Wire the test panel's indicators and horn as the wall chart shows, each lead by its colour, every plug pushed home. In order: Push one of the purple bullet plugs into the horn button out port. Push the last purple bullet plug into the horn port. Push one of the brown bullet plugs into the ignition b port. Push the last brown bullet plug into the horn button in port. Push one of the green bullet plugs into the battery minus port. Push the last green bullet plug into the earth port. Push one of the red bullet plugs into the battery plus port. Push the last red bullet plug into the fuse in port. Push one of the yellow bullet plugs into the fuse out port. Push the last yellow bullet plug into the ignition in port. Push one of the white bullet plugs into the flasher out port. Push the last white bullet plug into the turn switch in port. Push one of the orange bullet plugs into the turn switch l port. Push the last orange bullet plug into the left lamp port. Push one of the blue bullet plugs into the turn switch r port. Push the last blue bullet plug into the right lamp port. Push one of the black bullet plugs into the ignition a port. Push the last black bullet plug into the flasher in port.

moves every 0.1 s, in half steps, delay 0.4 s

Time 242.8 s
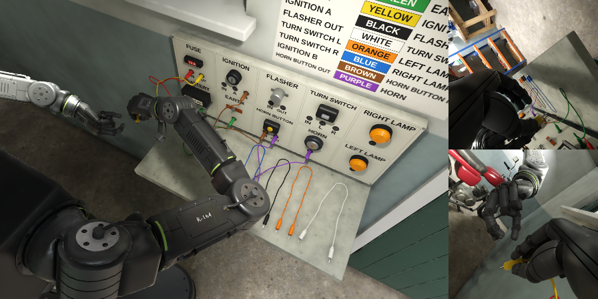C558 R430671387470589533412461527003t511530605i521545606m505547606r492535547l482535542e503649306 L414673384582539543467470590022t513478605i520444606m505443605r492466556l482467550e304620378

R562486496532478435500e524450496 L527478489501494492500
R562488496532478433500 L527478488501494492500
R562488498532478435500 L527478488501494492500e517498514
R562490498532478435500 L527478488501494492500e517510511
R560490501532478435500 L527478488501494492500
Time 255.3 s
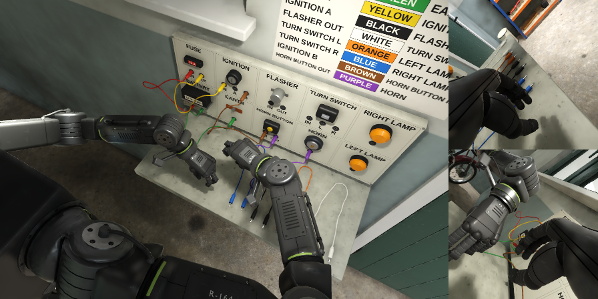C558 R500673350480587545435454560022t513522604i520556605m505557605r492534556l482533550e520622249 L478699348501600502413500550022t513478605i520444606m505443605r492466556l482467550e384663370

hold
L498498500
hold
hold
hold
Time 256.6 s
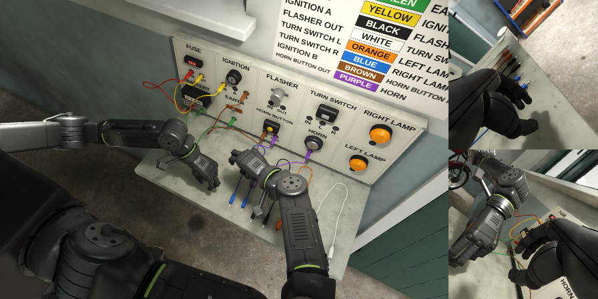C558 R503674346476586544439451562022t513522604i520556605m505557605r492534556l482533550e519621246 L479703347500600500413500549022t513478605i520444606m505443605r492466556l482467550e385664367

B500486500
R502500496 B501478500
B501470500
B501462501
B501456501
B501451500
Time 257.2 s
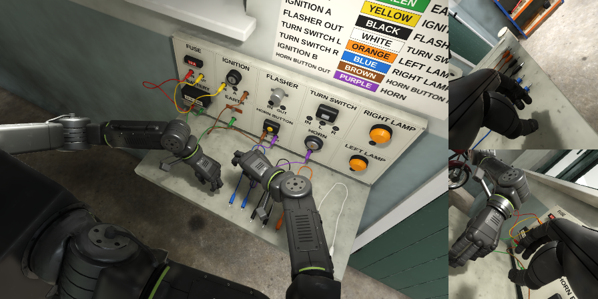C558 R506674344476587544439451562022t513522604i520556605m505557605r492534556l482533550e521621244 L482703346500600500413500549022t513478605i520444606m505443605r492466556l482467550e388664366

B501447500
B501443501
B501441501
B501439500
B501438500
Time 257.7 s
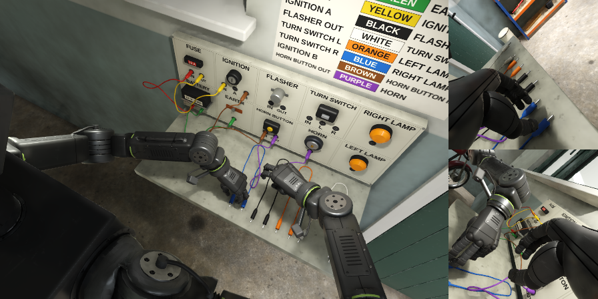C558 R524674335476586544439451562022t513522604i520556605m505557605r492534556l482533550e540621235 L499703337500600500413500549022t513478605i520444606m505443605r492466556l482467550e407664356

B501438501
B501439501
B501441500
B501445500
B501449500
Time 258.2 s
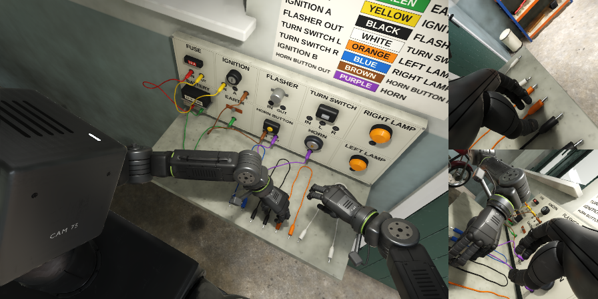C558 R555674319475586544439451562022t513522604i520556605m505557605r492534556l482533550e568621220 L530703320500600500413500549022t513478605i520444606m505443605r492466556l482467550e434664342

L496498500500500500500 B501454501
B501460501
B501467500
B501474500
B500482500
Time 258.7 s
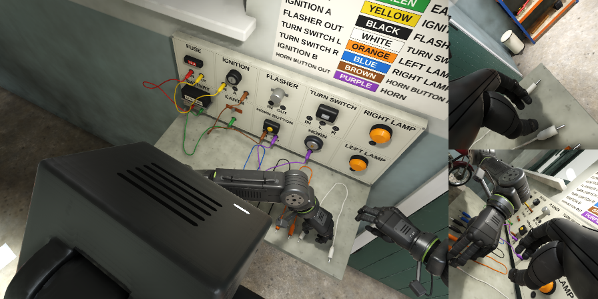C558 R581674305475586544439451562022t513522604i520556605m505557605r492534556l482533550e595621206 L557703307500600500413500549022t513478605i520444606m505443605r492466556l482467550e461664328

B500490500
hold
hold
L496498500
hold
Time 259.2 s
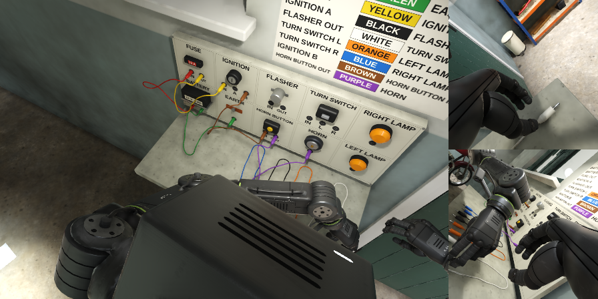C558 R594674299475586544439451562022t513522604i520556605m505557605r492534556l482533550e610621199 L570703300500600500413500548022t513478605i520444606m505443605r492466556l482467550e475664320

hold
L497506490500498500500
L495514486500494500500
L492526483500488500500
L492534483500484500500
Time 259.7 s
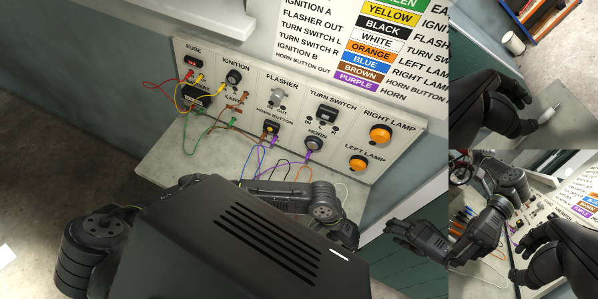C558 R594674299475586544439451562022t513522604i520556605m505557605r492534556l482533550e610621199 L570703300500600500413500548022t513478605i520444606m505443605r492466556l482467550e476664320

L493542485500486500500
L495542490
L495536494
L498526498t500496500i500504500m500502501
L498516498t500494500i500507500m500504501
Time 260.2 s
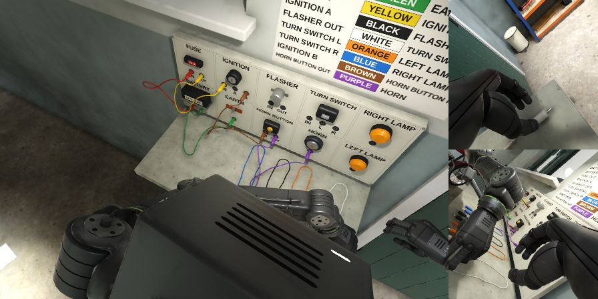C558 R594674299475586544439451562022t513522604i520556605m505557605r492534556l482533550e610621199 L569708297500600500409500542022t513478605i520444606m505443605r492466556l482467550e475666318

L498508498t500494499m500505500
Lt500494500i500507500m500506500
L496504500t500494500i500507500m500506500
Lt500501500i500505499m500505500
Lt500497499m500502499
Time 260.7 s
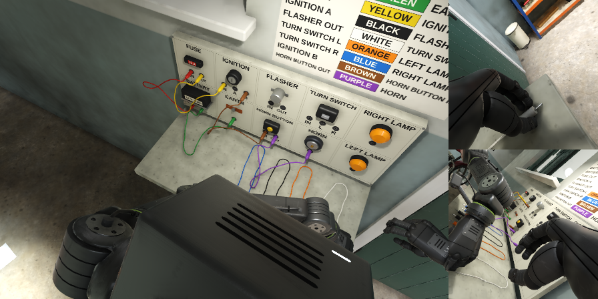C558 R594674299475586544439451562022t513522604i520556605m505557605r492534556l482533550e610621199 L569714297500600500408500540015t513474605i520448606m505446606r492466556l482467550e474669315

Lt501491497i498506498m500503498r500500499
L496502500t502485495i498507497m499504497r500500497l500500498
L496494500t502483494i498508497m499505497l501500498
R496498500 L496484500t502485495i498509497
R490496499 L496464502502502498500m500506498r500500498l501500498
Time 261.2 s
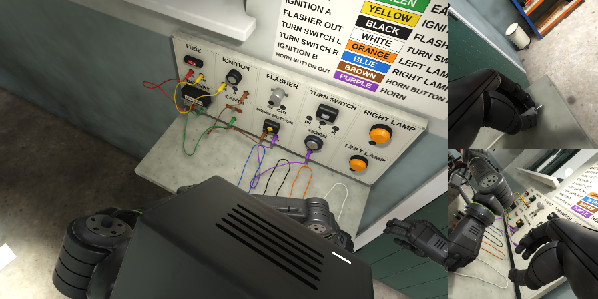C558 R594674299475586544439451562022t513522604i520556605m505557605r492534556l482533550e610621199 L569714296500600500408500540009t512473605i521452606m506451606r492466556l482467550e475669315

R482494496 L496448500508506495500r500500498
R471494493500496500500 L494444501519516488500
R463496493500490500500 L492448501532528479500r500500498l500500498
R465498495500484500500 L490458501544538472500
R468498499500480500500 L490468501547542468500
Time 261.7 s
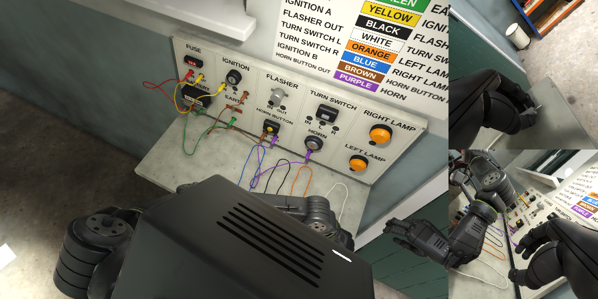C558 R593674299475586544439451562022t513522604i520556605m505557605r492534556l482533550e610621199 L569711297500600500409500541007t512471604i521452606m505451605r492466552l483467547e474668316

R472498501500478500500 L490472503547542468500r500500498l500499498
R474498502500476500500 L490476503547542468500
R474500502500476500500 L488478503547542468500
R474500504500478500500 L488478505547544468500r499499499l500499499
R472502505500478500500 L489478507547544468500
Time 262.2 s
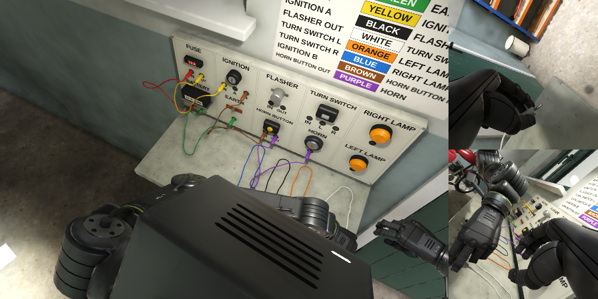C558 R587674298472586542434451557022t513522604i520556605m505557605r492534556l482533550e611621199 L568702298517596521418502558007t512471604i521453606m505451606r492467550l482467545e471666321

R472502507500478500500 L489480509547542470500
R473504509500478500500 L489482511547542468500
R471504511500478500500 L489482513547542468500r500499499
R469506513500482500500 L489484515545538470500
R467506513500488500500 L489482515540534474500
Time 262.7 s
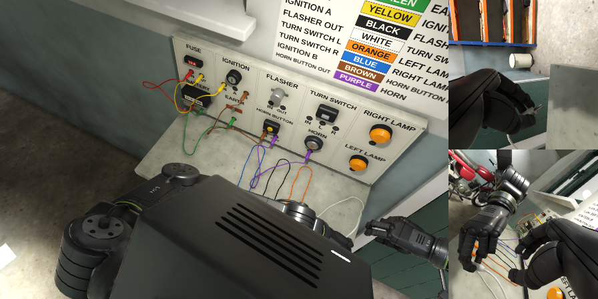C558 R582674298465586536425451544022t513522604i520556605m505557605r492534556l482533550e611625204 L567696300551574543442493581007t512471604i521453606m506451606r491466548l482465543e464663326

R473506511 L489482517530526481500
R479504508500496500500 L491482517519518486500
L493486513509510493500
R492500501
hold
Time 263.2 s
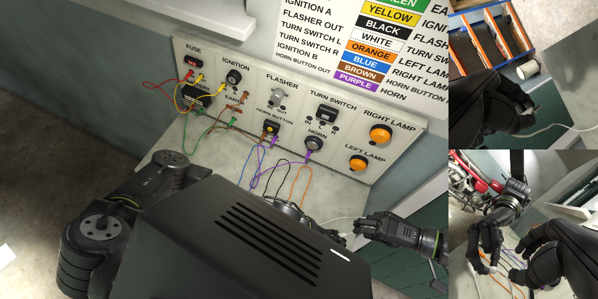C558 R576675301460586531420451534022t513522604i520556605m505557605r492534556l482533550e612629210 L567692303577546545463474589007t512471604i521453606m506451606r491465547l482465543e458658332

hold
hold
hold
R494508501502502500500
R492518503504504504500
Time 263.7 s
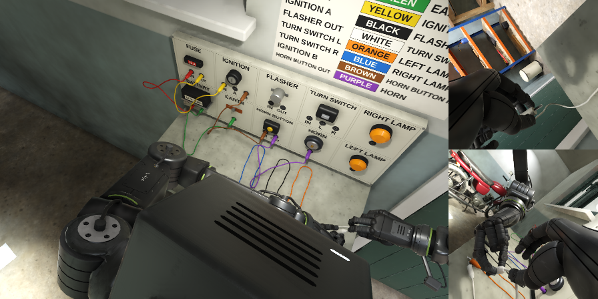C558 R574676302460586531420451533022t513522604i520556605m505557605r492534556l482533550e612631212 L566689305581540542468470590007t512471604i521453606m506451606r491465547l482465543e456655335

R486528503511506507500 Lt504486496m499506497r500499500
R484534505513508509500
R481536508513506507500
R483534510
R485528509e497516516
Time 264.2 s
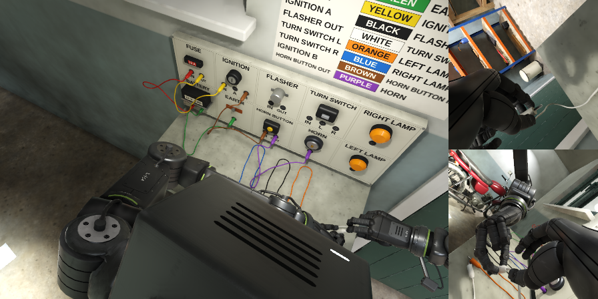C558 R573678302459585532421449533022t513522604i520556605m505557605r492534556l482533550e611631212 L566689305581540543468470590007t512471604i521453606m505451606r491465547l482465543e456655335

R487520507
R490510505500500500500
hold
hold
Rt500502500i500498500m500498500 Lt502486495i498509496
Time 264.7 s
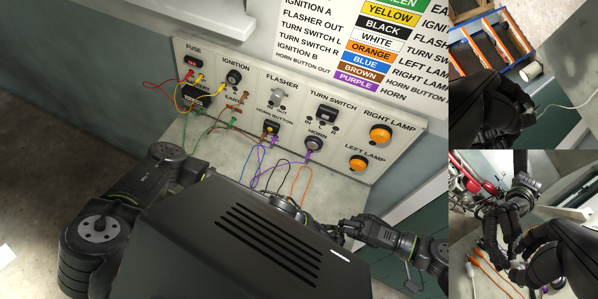C558 R570684304457581539424444532022t513522604i520556605m505557605r492534556l482533550e610636212 L566689305581540543468470590007t513471605i521452606m505451605r492464547l482465543e456655335

Rt500505500i500496500m500495500
R498500500
Rt500504500i500496500m500495500
Rt500504500i500496500m500495500
Rt500505500i500496500m500495500
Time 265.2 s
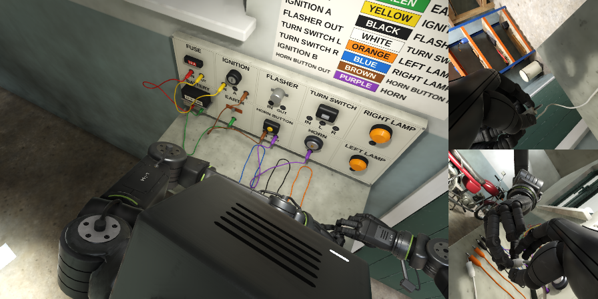C558 R569686305457581539424444532021t513522604i520556605m505556605r492534556l482533550e610637214 L566689305581540543468470590007t513471605i521453606m505451605r492464547l482465543e456655335

Rt500505500i500496500m500495500
Rt500506500i500496500m500495500
Rt500507500i500495500m501500500
Rt501504499i500499500m500499499 Lt502485495m500504498
Rt501509497i499498499m500496498r500500499
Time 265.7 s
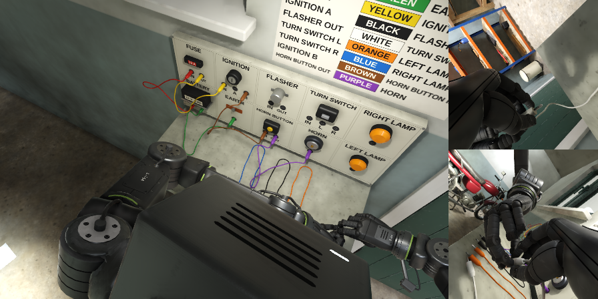C558 R569686305457581539424444532010t512527605i520550605m505548605r492534556l482533550e610637214 L566689305581540543468470590007t512472605i521453606m505452605r492464547l482465543e456655336

Rt502513495i499496498m499493497r500500497l500500498
Rt502514495i499495498
Rt502511496i499496498m500495497l501500498
Rr500500498l501500498
Rt502512496i499495498r500500498
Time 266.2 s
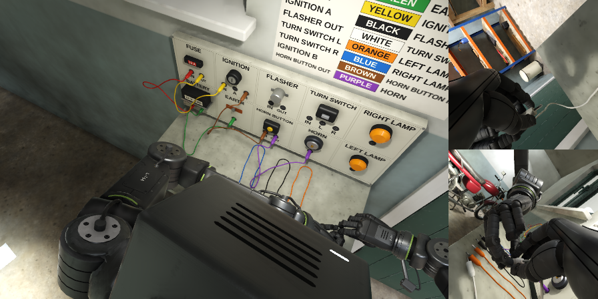C558 R570686305457581539424444532006t512529605i520547606m505546606r492534555l482533550e610637214 L566689305581540543468470590007t512472605i521453606m505452604r492464547l482465543e456655336

Rt502511497i499496499m500496499r500500498l500500498
Rr500500498l500500498
Rr500500498
Rt502512496i499495498m499495497r500500498l500501498
Rt502513496m499494497r500501498
Rt502515495i499494498 Lt501492498i499504499m500502500
